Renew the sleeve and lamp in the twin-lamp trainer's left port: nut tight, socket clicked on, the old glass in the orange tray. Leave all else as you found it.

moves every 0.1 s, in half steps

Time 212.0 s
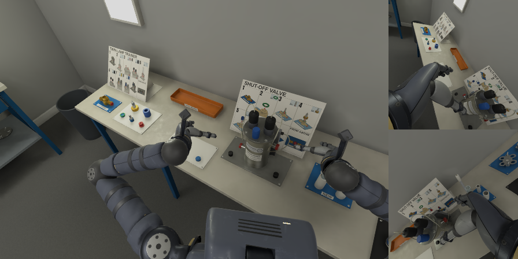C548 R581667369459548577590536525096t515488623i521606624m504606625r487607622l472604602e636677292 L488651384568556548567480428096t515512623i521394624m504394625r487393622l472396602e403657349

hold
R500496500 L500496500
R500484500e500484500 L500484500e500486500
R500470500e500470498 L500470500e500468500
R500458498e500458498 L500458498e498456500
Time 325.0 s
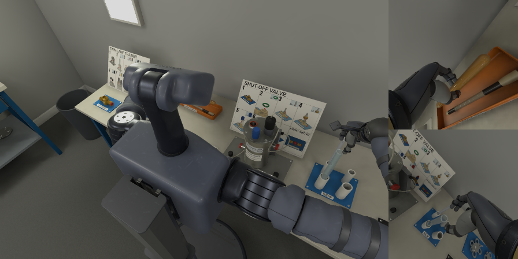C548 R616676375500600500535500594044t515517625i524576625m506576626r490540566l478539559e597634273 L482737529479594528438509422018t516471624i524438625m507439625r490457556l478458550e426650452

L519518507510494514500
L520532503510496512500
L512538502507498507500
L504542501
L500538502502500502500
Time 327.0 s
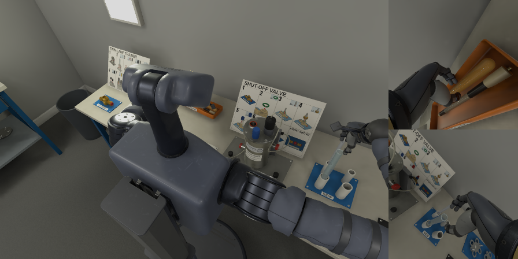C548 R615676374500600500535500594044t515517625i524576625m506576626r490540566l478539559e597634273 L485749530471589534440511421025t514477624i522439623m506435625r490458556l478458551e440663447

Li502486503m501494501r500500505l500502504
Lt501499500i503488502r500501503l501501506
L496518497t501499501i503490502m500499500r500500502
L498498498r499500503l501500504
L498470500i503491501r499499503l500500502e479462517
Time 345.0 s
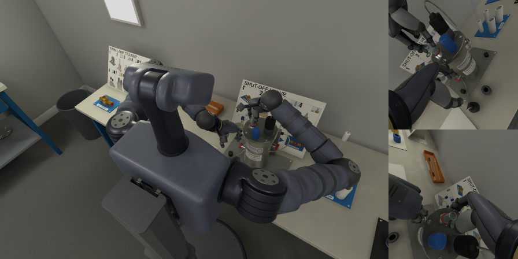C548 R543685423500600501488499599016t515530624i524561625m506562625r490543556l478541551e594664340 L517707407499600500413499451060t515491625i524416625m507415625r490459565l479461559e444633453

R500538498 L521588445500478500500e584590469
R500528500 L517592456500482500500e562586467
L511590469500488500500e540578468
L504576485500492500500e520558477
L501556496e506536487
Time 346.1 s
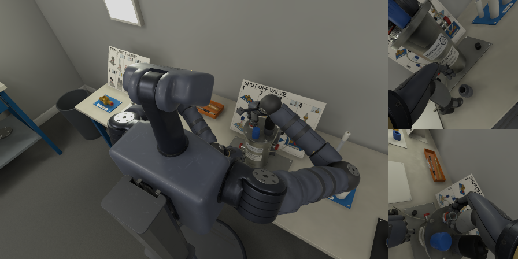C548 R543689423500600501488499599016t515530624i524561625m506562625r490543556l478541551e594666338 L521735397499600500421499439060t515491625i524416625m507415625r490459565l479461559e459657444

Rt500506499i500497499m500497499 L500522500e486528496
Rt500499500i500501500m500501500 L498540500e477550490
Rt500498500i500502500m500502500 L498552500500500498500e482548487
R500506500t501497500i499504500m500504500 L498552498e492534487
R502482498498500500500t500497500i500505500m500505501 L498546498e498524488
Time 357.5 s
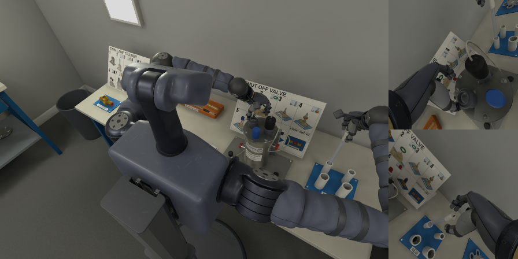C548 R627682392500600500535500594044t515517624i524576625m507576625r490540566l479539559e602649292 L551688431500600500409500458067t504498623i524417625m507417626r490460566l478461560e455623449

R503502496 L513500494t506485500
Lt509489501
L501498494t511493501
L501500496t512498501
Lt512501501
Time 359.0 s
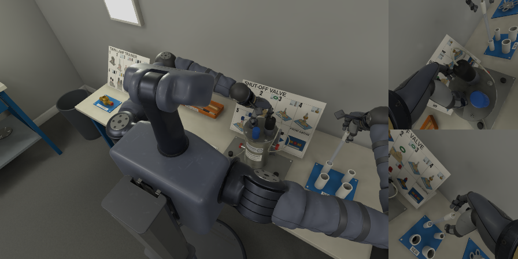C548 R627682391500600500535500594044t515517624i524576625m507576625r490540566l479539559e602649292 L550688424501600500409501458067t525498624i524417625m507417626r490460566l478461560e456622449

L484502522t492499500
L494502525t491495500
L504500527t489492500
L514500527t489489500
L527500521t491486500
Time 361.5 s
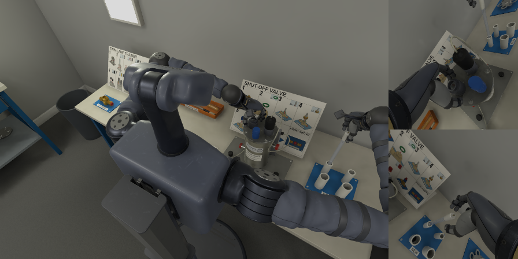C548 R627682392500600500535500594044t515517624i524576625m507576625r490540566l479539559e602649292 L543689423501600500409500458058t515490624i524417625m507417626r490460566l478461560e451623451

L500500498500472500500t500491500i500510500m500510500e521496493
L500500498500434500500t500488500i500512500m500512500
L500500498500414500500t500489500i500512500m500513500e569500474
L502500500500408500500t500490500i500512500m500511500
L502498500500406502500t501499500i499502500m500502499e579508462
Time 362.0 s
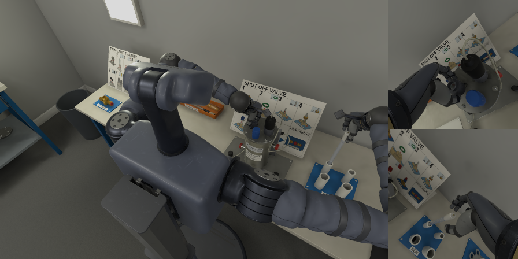C548 R628682391500600500535500594044t515517624i524576625m507576625r490540566l479539559e602649292 L543689423501600500447500415036t513481625i524429626m507429626r490460566l478461560e463623446

L500498498500408502500t503482496i498507498m499507497r500500499l501500499
L498500498500436500500t506467489i498513495m499514493r500500497l501500497
L498500498502472500500t507459484i498519494m499519492
Lt506462485r500500497
Lt506460484i497522493m499522491r500500497l501500497
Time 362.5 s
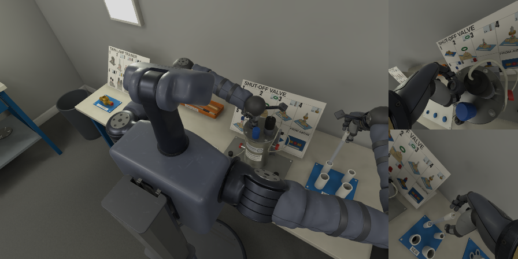C548 R627682391500600500535500594044t515517624i524576625m507576625r490540566l479539559e602649292 L543689423501600500491500400033t514478624i524429625m506429625r490460563l479461557e474626440

Lt506461484
Lr500500497
L500498500500528500500r500499497l500500498e480486511
Re502498502 L500498500500564500500
L500498500500584500500
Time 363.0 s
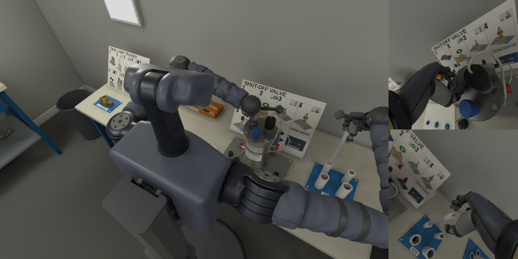C548 R627683391500600500535500594044t515517624i524576625m507576625r490540566l479539559e602649292 L543689423500600500468500405033t515478624i524429625m505430625r490459558l479461553e469623443

L500498500500590500500m500520492r500499498l500499498
L500498500500590500500e424492532
L502498500500590500500
L500498498500588500500r499499499l500499499
L500500498498586500500e447494516
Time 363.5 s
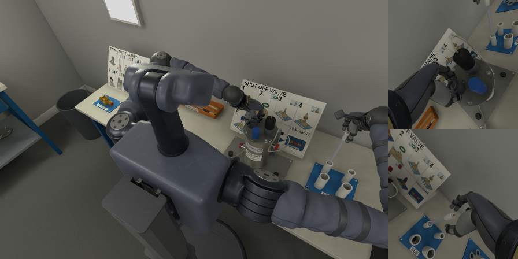C548 R627682391500600500535500594044t515517624i524576625m507576625r490540566l479539559e602649292 L543689423500600500408500461033t516478624i524429625m505431625r490458557l478460551e451622451

L500498498498564498500
L500498498500528498500
Lt502460484l500499500
hold
Lt502462486
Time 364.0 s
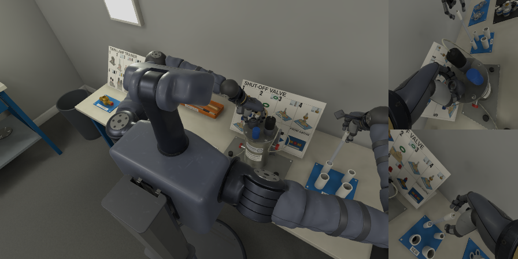C548 R627682391500600500535500594044t515517624i524576625m507576625r490540566l479539559e602648292 L543689423500600500401500488033t515478624i524429625m505431625r489458556l478458551e447622452

Lt501481495i499510498m500509497
Lt501500500i500499500m500501500l500501500
Lt501502500i500498500m500499500
Lt501502500i500497500m500497500
Lt501503500i500496500m500496500
Lt500507500i500493500m500492500r500501502l501500501
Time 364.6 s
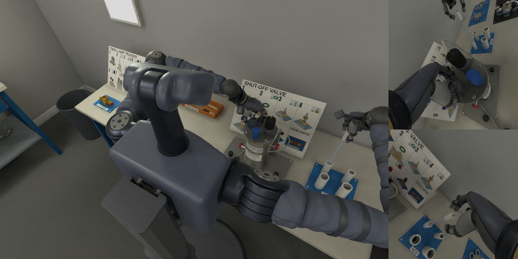C548 R627682391500600500535500594044t515517624i524576625m507576625r490540566l479539559e602648292 L543689423500600500401500488040t516482624i524426625m505427626r489458556l477459551e447622452

Lt500505500i500496500m501494500r500501504l501501503
Lt499502500r501503505l502502504
Lr500501506l501501505
Lr500500504
Lt500499500r500499503l500501503
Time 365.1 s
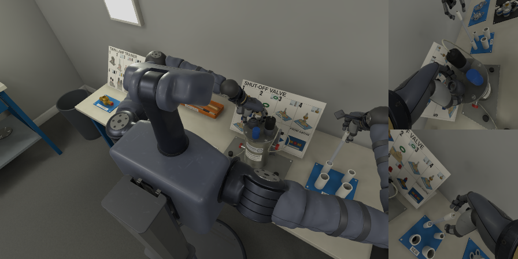C548 R627682391500600500535500594044t515517624i524576625m507576625r490540566l479539559e602648292 L543689423500600500401500488049t515486624i524422625m506421626r490460563l479461556e447622452

Lr500500502l500500502
L498500500500478500500r500500502
L500500500500444500500l501500502
L500500500500422500500r500500501e545500487
L500500498500412500500
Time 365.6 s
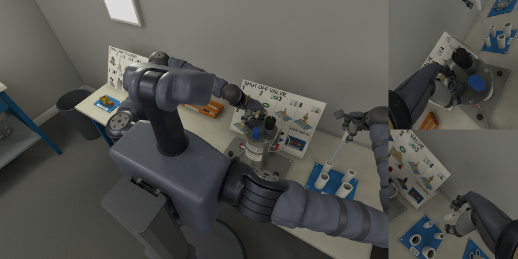C548 R627682392500600500535500594044t515517624i524576625m507576625r490540566l479539559e602649292 L543689423500600499411500454049t515485624i524422625m506421626r490459566l479461559e452622450

L502498498500410500500
L502500500500410500500e574500469
L500500500502410500500
L500498500502410502500
L498500498500430502500
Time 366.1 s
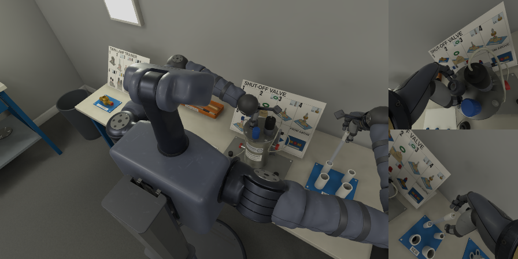C548 R627682391500600500535500594044t515517624i524576625m507576625r490540566l479539559e602649292 L543689423501600500476500403049t515485624i524422625m506421626r490459566l479461560e471624442

L498500498500466502500
hold
hold
hold
hold
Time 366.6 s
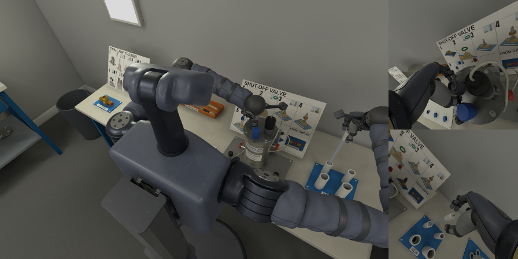C548 R627682392500600500535500594044t515517624i524576625m507576625r490540566l479539559e602649292 L543689423500600500491500400048t515484624i524422625m506421626r490459566l479461560e474625440

hold
L502500498
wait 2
Lt501496500i500504500m500505500
L500500498t501488500i500512500m500513500
Li500512500
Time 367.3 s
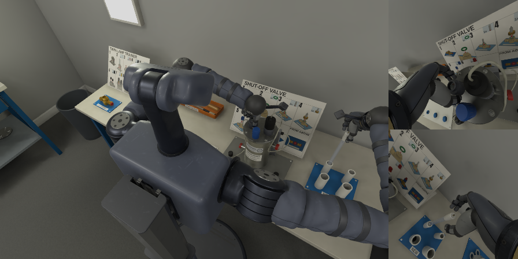C548 R627682391500600500535500594044t515517624i524576625m507576625r490540566l479539559e602649292 L544689423500600500490500400039t515480625i524426626m506426626r490459566l479461560e474625440

Lt500496500i500505500m500502499
Lt501486496i499504498m500507496r500500499l500499499
Lt503471490i498511496m499514493r500500497l500500497
Lt503469490i498513496m499515494l501500497
Lt502471491i498514497m499516495r500500497l501500497
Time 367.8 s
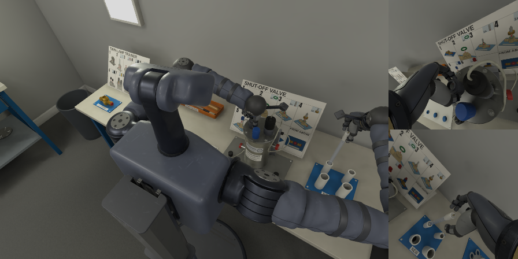C548 R628682391500600500535500594044t515517624i524576625m507576625r490540566l479539559e602649292 L544689423500600500490500400034t515477624i524429625m506428625r490460563l479461557e474625440

L500498502500506500500t503468489i498516496m500518494r500500497l501499497
L500498502500534500500t503465487i498518495m500520493e475484514
L498498500500564498500t502471491i499514497m500516495r500500497l500500498
L498500500500580498500t502468489i498515496m500517494r500499497l500500498
L500500500500578500500t502469489i498514496m500516494l500500498
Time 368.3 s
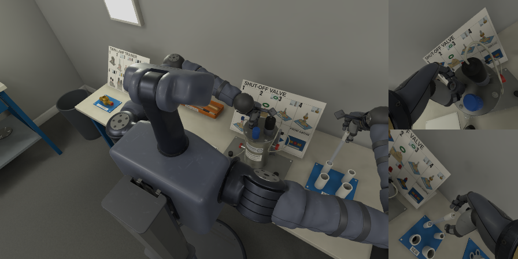C548 R627682391500600500535500594044t515517624i524576625m507576625r490540566l479539559e602649292 L543689423500600500445500416033t517478624i523430625m506429625r490459559l479460553e465623445

L500498500500548500500t501470490r500499497l500499498e461494518
L500498500500518498500t499466487i499517495m500517493
Lt497463485i499519494m500518493r500499498l500499499
L502498498500500500500t496461484i498520494m500519493l500499499
Li498520494r499499499
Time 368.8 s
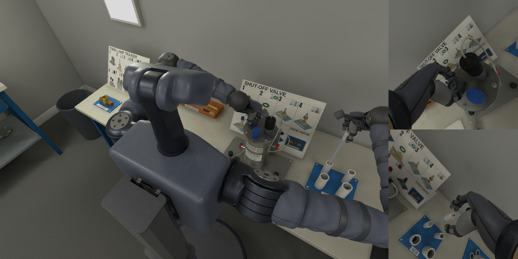C548 R627682391500600500535500594044t515517624i524576625m507576625r490540566l479539559e602648292 L543689423500600500434500425033t520477624i523429625m506430625r490458556l478459551e460623448

L502498498500508500500t496461484r499499499
L502500498500542500500
L502500500500570500500e449496518
L500498500500554498500t495461484i498519494
hold
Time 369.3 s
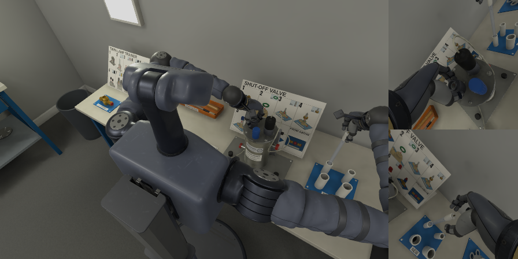C548 R627682392500600500535500594044t515517624i524576625m507576625r490540566l479539559e602649292 L543689423501600500412500452032t524477624i523429625m506431625r490457556l478459551e453622450

Lt490461484m500517493
L503498496500504500500
Lt488461483i499520494
hold
L503498496500506500500t487461483
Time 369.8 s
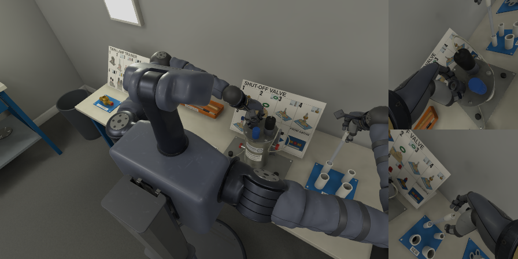C548 R627682392500600500535500594044t515517624i524576625m507576625r490540566l479539559e602649292 L543689423500600500412500453032t523477624i523429625m505431625r490457556l478459551e452622450

L503498496500518500500
L502498498500530498500t486461483
L500498500500524498500
hold
Li498517495m502518492
hold
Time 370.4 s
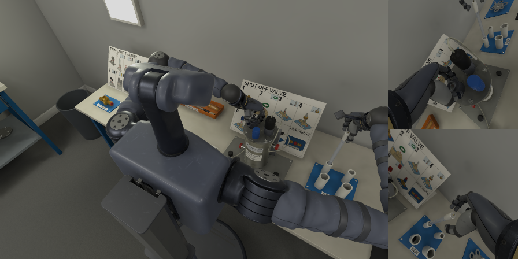C548 R627682391500600500535500594044t515517624i524576625m507576625r490540566l479539559e602649292 L544689423501600500406501465031t521477624i525431625m505430625r490457556l478459551e450622451

Lt493469489i498512497m501514495
Lt495490498i499504499m500505499
Lt500501500i500499500m499500500
Lt499502500i500498500m500498500
L500500502t499503500i500497500m500497500
Lt498503500i500496500m500496500
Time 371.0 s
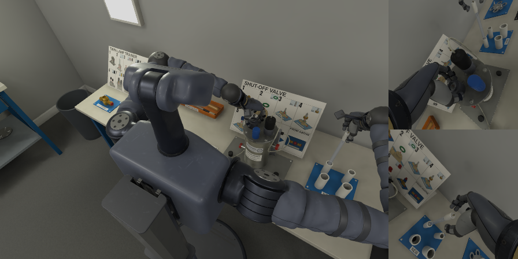C548 R627682391500600500535500594044t515517624i524576625m507576625r490540566l479539559e602649292 L544689423501600500406501466038t523481624i525428625m504427626r490457556l478459551e450622451

Lt495507500i499493500m501493500r500502504l500500503
Lt493507500i499495500m501495500r500501504l500501503
Lt494504500m502497500r500502507l501502506
Lt497500500i500499500l500501504
Lr500500504l500500503
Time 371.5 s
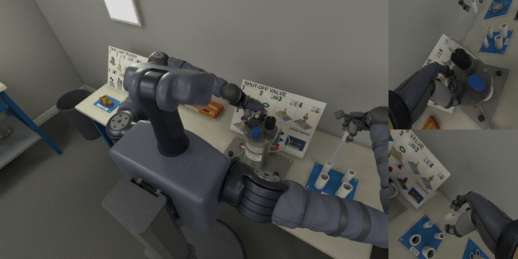C548 R627682391500600500535500594044t515517624i524576625m507576625r490540566l479539559e602649292 L544689423501600500406501466049t516486624i524422625m506422626r490460563l478460557e450622451

Lt499498500r500500502l500500502
L500500500500494500500r500500502
L500500500500458502500e528498492
L500500498498422502500r500500502l501500501
L501500496500404500500e575500471
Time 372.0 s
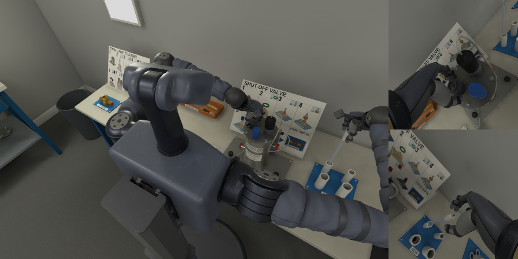C548 R627682392500600500535500594044t515517624i524576625m507576625r490540566l479539559e602648292 L543689423500600499426499433048t515485624i524422625m506422626r490460566l478460559e455623449

L502500498502400500500
L502498500502398500500e584506459
L500498500500406500500
L498498498500442500500
L498500498502478500500
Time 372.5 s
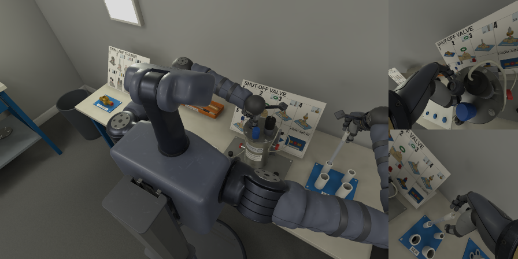C548 R628682391500600500535500594044t515517624i524576625m507576625r490540566l479539559e602649292 L544689423501600499490500400046t513483624i524422625m506422626r490459566l479460559e473625441

hold
Lt502502500
Lt501496500i500504500m500505499
Lt501488500i500512500m500513499
hold
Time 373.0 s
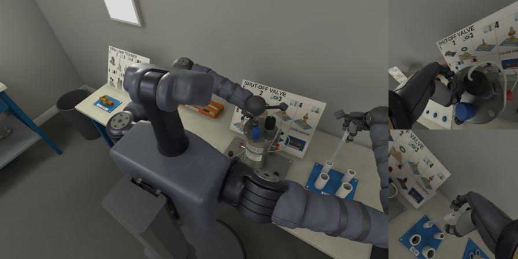C548 R627682391500600500535500594044t515517624i524576625m507576625r490540566l479539559e602649292 L544689423501600500491500400036t515479625i524428626m506427626r490459566l479460559e474625440

Lt500499500i500502500m500501500
Lt502486496i499504498m500505497r500500498l500500499
Lt503470490i498511496m499512494r500500497l500500497
Lt504461484i497518494m499518492
Lt504463485i497518495r500500497
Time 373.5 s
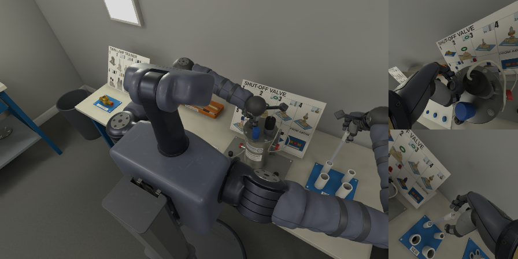C548 R628682391500600500535500594044t515517624i524576625m507576625r490540566l479539559e602649292 L544689423501600500491500400033t514476624i524428625m505428625r490460563l478460556e474625440

L500498502500506500500t505462485i497520495m500521493r500500497l501499498
L500498502500534500500l501499498
L500498502500566500500t505465487i498518496m500519494r500500497l501499498e451484529
L500498502500582500500t502463485i498519494l500500498
L504498501500580500500t497461484i498520494m501517493r500499497l500500498
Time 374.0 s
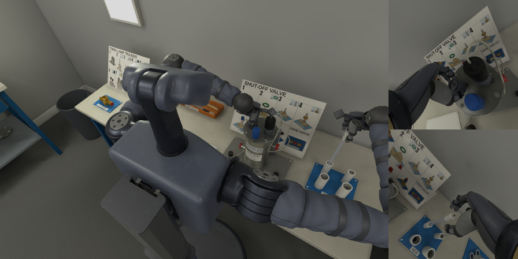C548 R627682392500600500535500594044t515517624i524576625m507576625r490540566l479539559e602648292 L543689423500600500447500415031t527476624i523429625m504432624r490460560l479459554e465623445

L507498497500552500500t491462484l500500498
Lt486462484i499520494r500499498l500499498
hold
L503498496498504498500t484462484r500499498
Lt483462484
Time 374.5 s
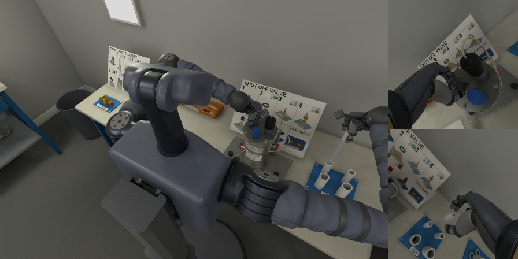C548 R627682392500600500535500594044t515517624i524576625m507576625r490540566l479539559e602649292 L543689423500600500435500424030t528476624i522429625m504432624r490458557l478458551e460623447

Lt482462483r500499499
L503498496500506500500
L503498496500520500500e487490504
L500498498500532500500
L496498501500524500500t485463484i499515496m502519493
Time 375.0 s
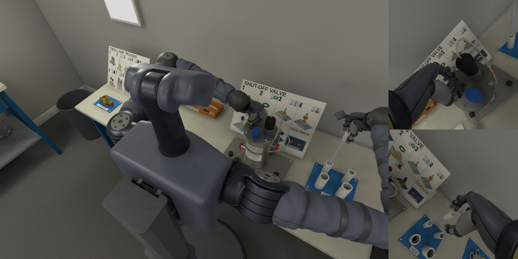C548 R628683391499600500535500594044t515517624i524576625m507576625r490540566l479539559e602649292 L545689422501600500426500433028t522474624i523433624m505429625r490458556l478458551e459622448

L493498507500510500500
hold
R495498503 L490498511t487466485i499511497m501521492
Rt500505500i500496500m500496500 Lt493473490i499508498m500516494
Rm500495500 Lt495491498i499503500m500506499
